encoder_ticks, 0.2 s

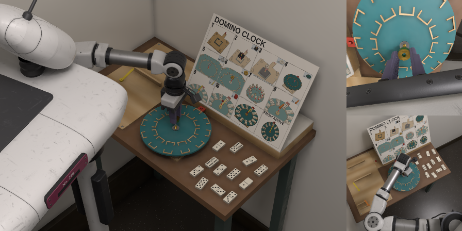R joints -48 91 92 120 90 88 -163, 650 -87 82, 0 0 -100, -100 -2 0, 23. Torso joints 637. Base. Camera -527 -735 1422, 62 35 -70, 47 -88 -2
1500,3083,3090,3416,3070,3050,189,23,637,0,0,2048

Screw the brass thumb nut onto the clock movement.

1499,3081,3094,3417,3074,3048,189,0,637,0,0,2048
